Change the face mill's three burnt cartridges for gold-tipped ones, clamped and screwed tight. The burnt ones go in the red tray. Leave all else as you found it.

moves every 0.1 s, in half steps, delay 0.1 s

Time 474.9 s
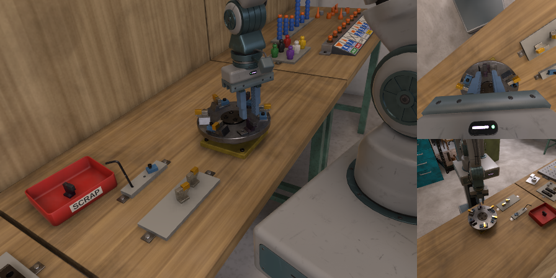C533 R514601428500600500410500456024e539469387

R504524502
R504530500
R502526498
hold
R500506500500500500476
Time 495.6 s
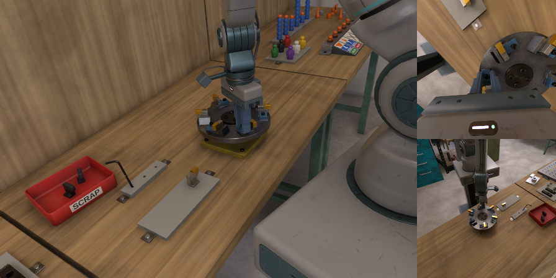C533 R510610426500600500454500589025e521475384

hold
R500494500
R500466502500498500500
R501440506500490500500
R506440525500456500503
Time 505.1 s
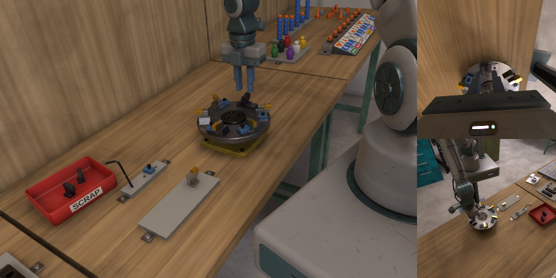C533 R516601463500600500583500445024e559485413

hold
hold
hold
R502512500
R502526500
R502532498
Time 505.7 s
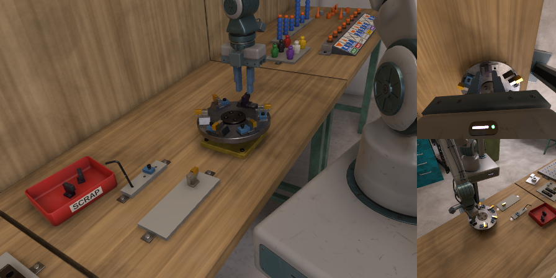C533 R516603463500600500583500445024e559485414

R500526500
R502514498
R500504500500500500476
R500500500
R500500500
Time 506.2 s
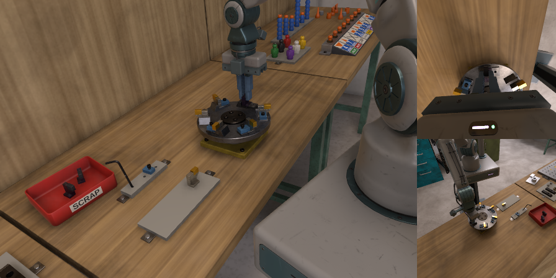C533 R516607463500600500583500445009e558488416

hold
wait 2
R500466500
R494436498
R469426483
R439444465
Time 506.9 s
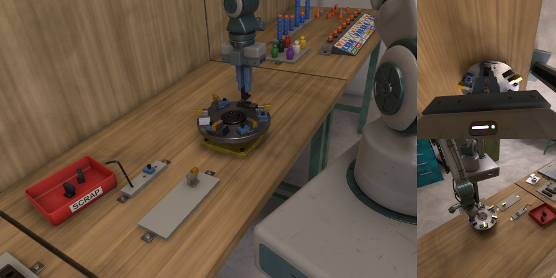C533 R515599462500600500583500445009e559485413

R414468451
R404488442500500500500
R401498440
R399500439
R399500439e443508491
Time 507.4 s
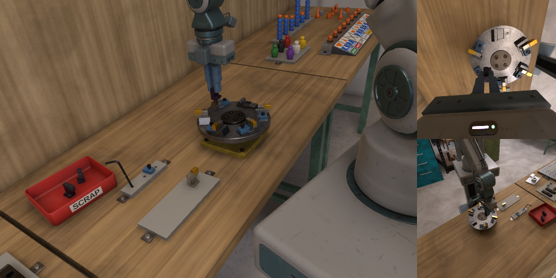C533 R492593449500600500583500445009e548480407

R399500439e441512489
R399500439e439514487
R399500439e435516485
R399500439e435518485
R401500442502502500500e433522482
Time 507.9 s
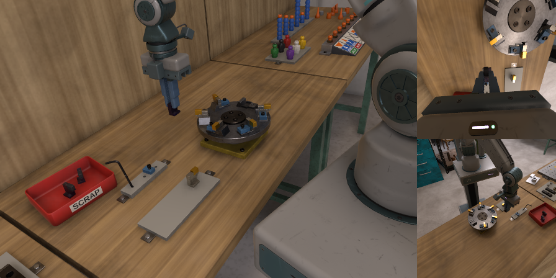C533 R465593433500600500583500445009e532483404

R401500442
R399498439
R399500439
R399500441500500500500
R399502441
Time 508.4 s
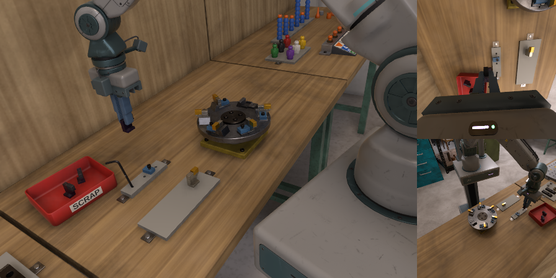C533 R439593417500600500583500444009e515490398

R401508440
R410530444
R425558456
R454588472
R479604488
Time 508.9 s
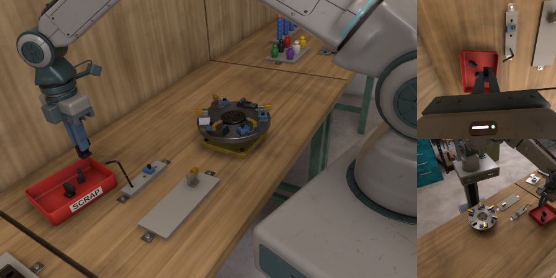C533 R417601403500600500583500444009e497504391

R496598498
R502578500
R502554500
R502534500
R500516500
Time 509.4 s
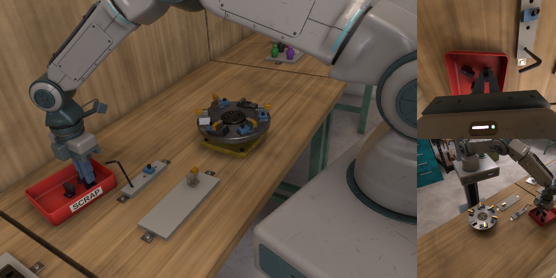C533 R415622403500600500583500444009e490518392

R502504500
hold
hold
R500500500500500498514
hold
R500500500500500500500
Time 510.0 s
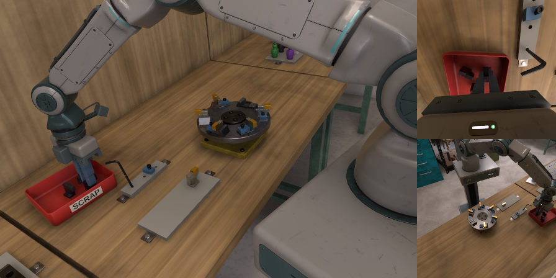C533 R415623403500600500583500444021e489519392

hold
R500494502
R500468500
R500438500
R500410500
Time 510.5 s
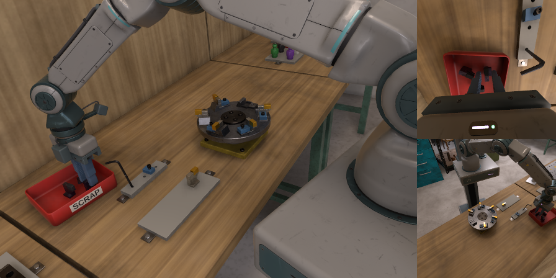C533 R415621403500600500583500444023e490518392

R506400500500500500503
R530412499
R562434497
R591464496500502500500
R605486493
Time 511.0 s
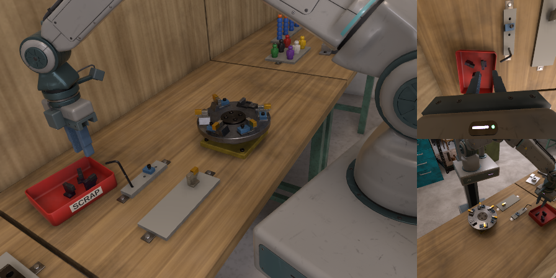C533 R421600402499600501583501444026e499501391

R613498491498502498500
R613498491498502498500e568442506
R613498493
R613500493500502500500
R613500491500502500500
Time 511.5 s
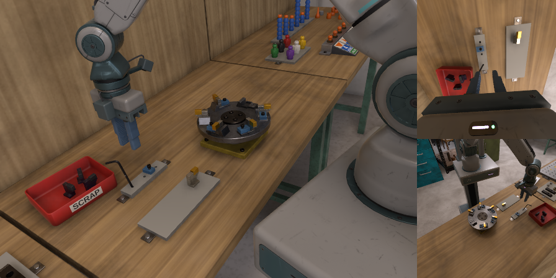C533 R449598401500600500582500442026e516483391

R609506493
R595530494498502498500
R575556494
R541566495
R514562497
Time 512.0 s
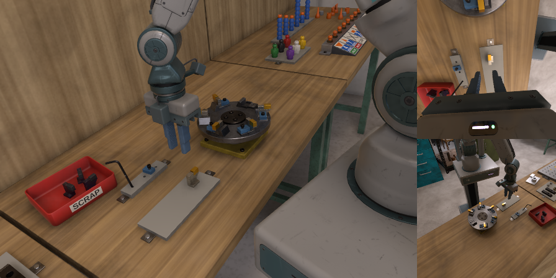C533 R475604399500600500581500441026e527476390

R502548500
R500532500
R500514500
hold
hold
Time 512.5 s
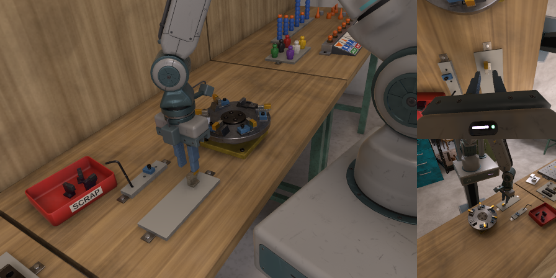C533 R477615399500600500581500441026e521481393

hold
R500500500
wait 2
R504514504500502500500
R505528506
R505534506500502500500
R502530504
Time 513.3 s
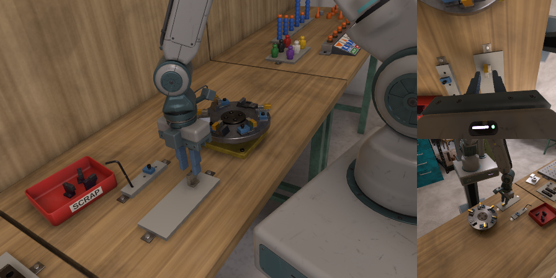C533 R477619400500600500580500440026e519483394

R502518500
R500506500500500500473
hold
hold
hold
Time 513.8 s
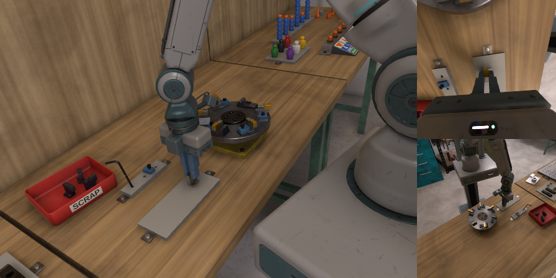C533 R477622400500600500580500440009e517486395

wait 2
R500468500
R500436500
R502406502
R502396504
R509398517
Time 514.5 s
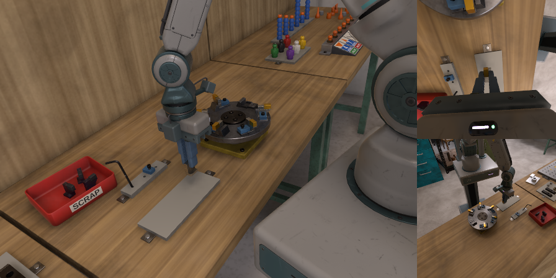C533 R478611400500600500580500440009e524479392

R519412534
R537448561
R549480582500498502500
R556500595
R558502597500498500500
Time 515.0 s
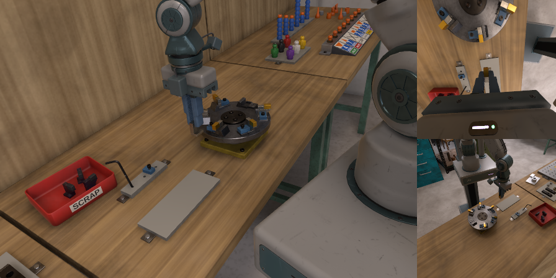C533 R485593411500600500580500440009e540470390

R558502595500496500500
R558500597
R558500597
R558500595500498500500
R556500595
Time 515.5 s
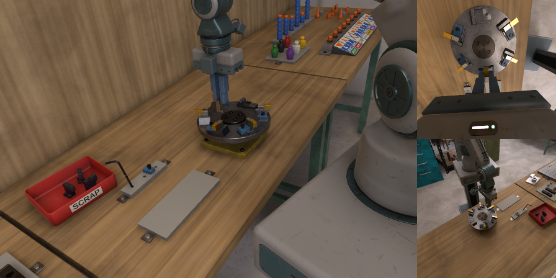C533 R500593437500600500582500442009e551474400

R556500595502496500500
R555506591
R549512582
R532522553
R512532519
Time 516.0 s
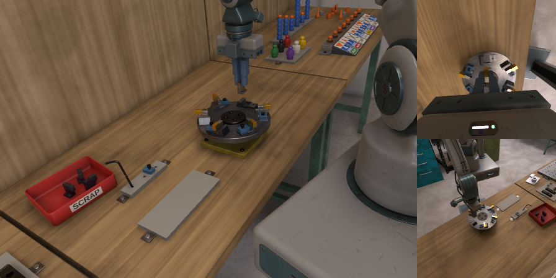C533 R514594460500600500583500444009e560481410

R502532500
R498526498
R500514500
R500506498
hold
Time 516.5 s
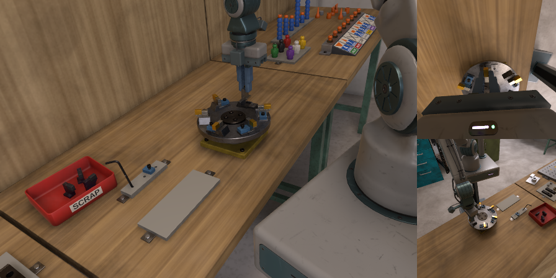C533 R516601463500600500583500444009e559485413

hold
hold
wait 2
R500504500498498500500
R500508502498496500500
R500514502
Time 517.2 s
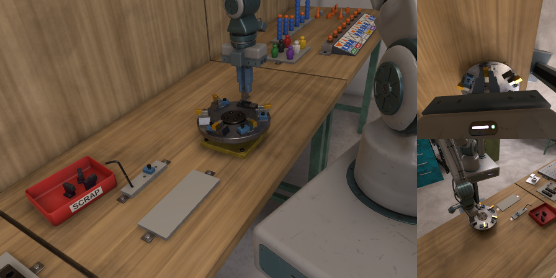C533 R516602463500600500583500445009e559485414

R498516500
R498518500
R498516500
R500514500
R500512500
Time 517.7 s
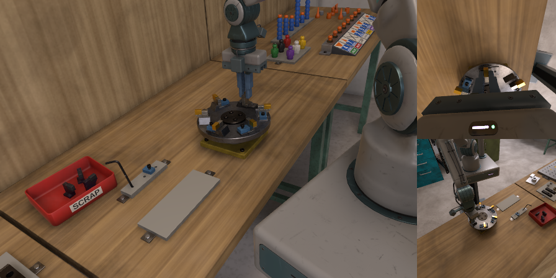C533 R516606463500600499584500445009e559488416

R500508500
R500506500
hold
hold
R500500500
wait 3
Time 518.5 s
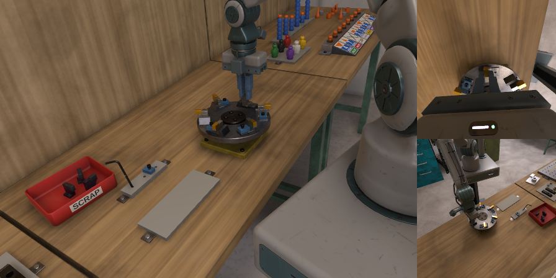C533 R516607463500600500584500445009e559488416

R500500500500500500512
hold
hold
hold
R498490500
R496466498500502500500
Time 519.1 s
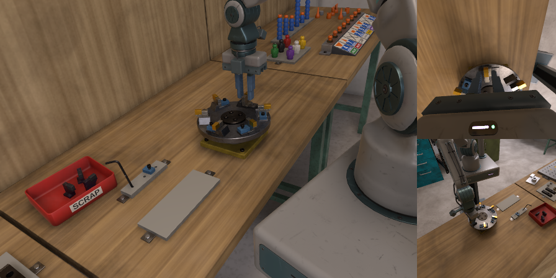C533 R516607463500600500584500445021e559488416

R483450487500512500506
R455458464500530500500
R426476446500548498500
R415492437500556498500
R413498433500558498500
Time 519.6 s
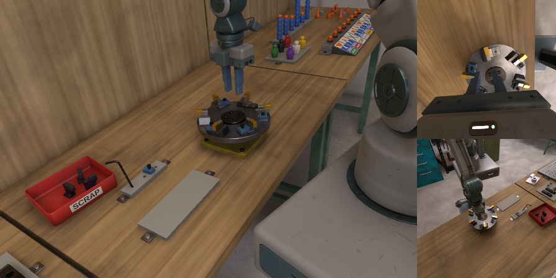C533 R505598455500600500568500427027e553482410

R415500433500558498500
R413500435500558498500
R413500435500558500500
R413500435500558500500
R413500435500558500500
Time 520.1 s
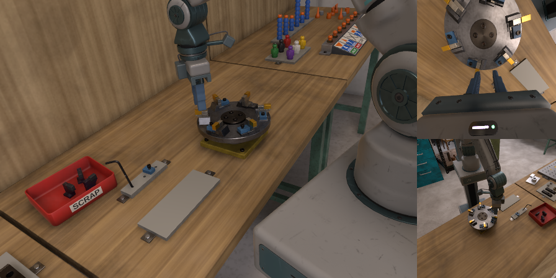C533 R482598438500600500523500403027e535479401

R413500435502558498500
R413500435502558498500
R413502435500558500500
R415510437500558500500
R426530444500552500500
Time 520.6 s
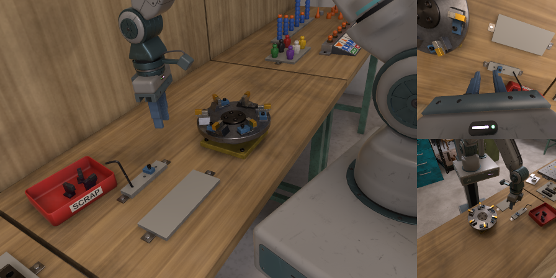C533 R459598420500600500472500404027e518481390

R445560457500536500500
R468580475500522500500
R487576491
R498558496
R502538498
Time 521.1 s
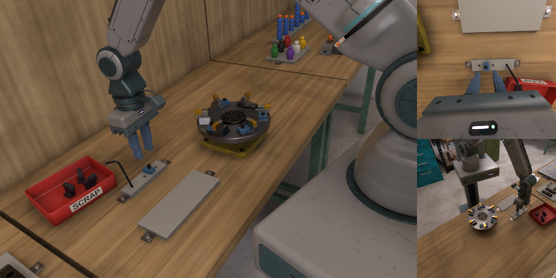C533 R449614412500600500450500414027e503491386

R502526500
hold
hold
hold
hold
hold
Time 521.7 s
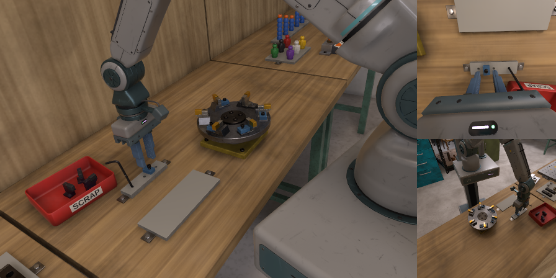C533 R449618412500600500450500413027e501494388

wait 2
R500516500
R500530500
R500536498
R500530500
R502518500
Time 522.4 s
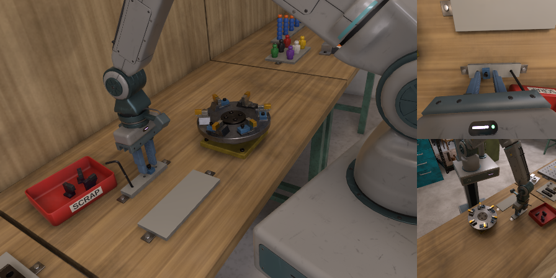C533 R449624412500600500450500413027e499497388

R500506500500500500472
hold
hold
hold
hold
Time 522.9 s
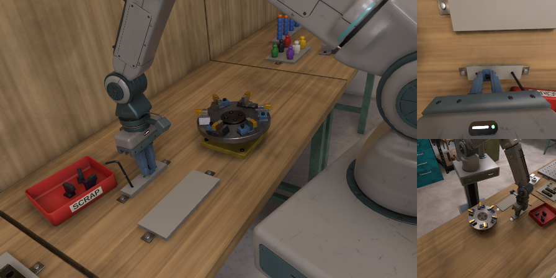C533 R449626412500600500450500413017e498499389

hold
hold
R500468502
R500436502
R500406502
R504398502
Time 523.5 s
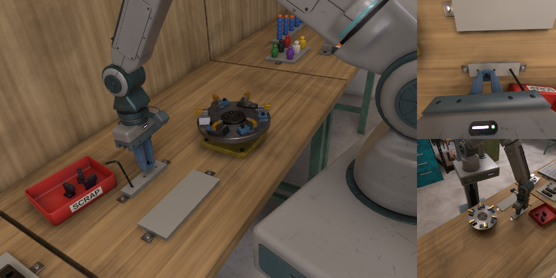C533 R449619413500600500450500413017e501495388

R515400511
R534416521
R561450539500502500500
R582480553
R591498560500502500500
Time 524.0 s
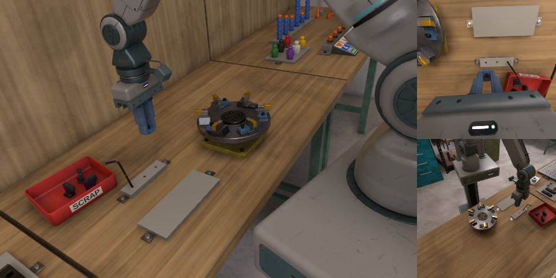C533 R456598417500600500450500414017e513481385

R593500560500502500500
R593500560500504500500
R593500560
R593500562500502498500
R591500560500502498500
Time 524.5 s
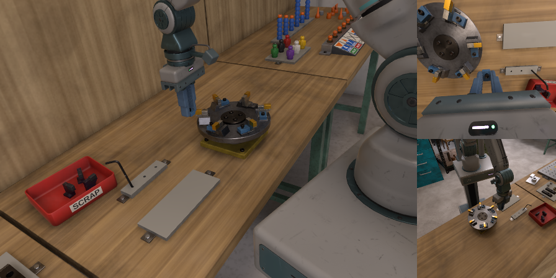C533 R480598432499600500448500415017e526477391

R593500560
R593500560500502500500
R593500560500504500500
R591500560
R588502557500502500500
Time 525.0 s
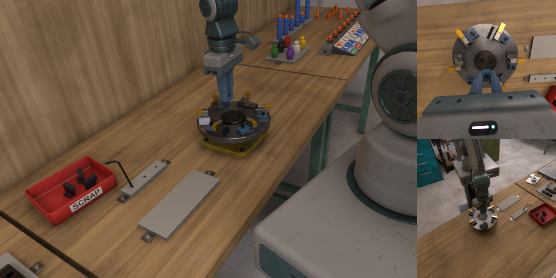C533 R504598448500600500446500416017e538476398

R580506553500502500500
R551518532
R521528514
R502530502
R500526500
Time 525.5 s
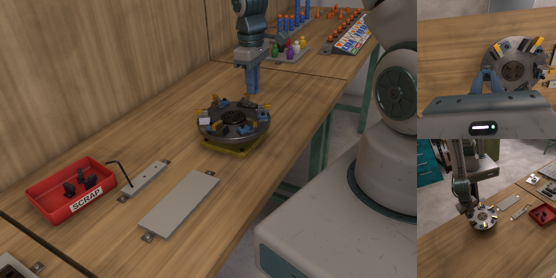C533 R521601459500600500445500417017e546479405

R500514500
hold
R500500500
hold
hold
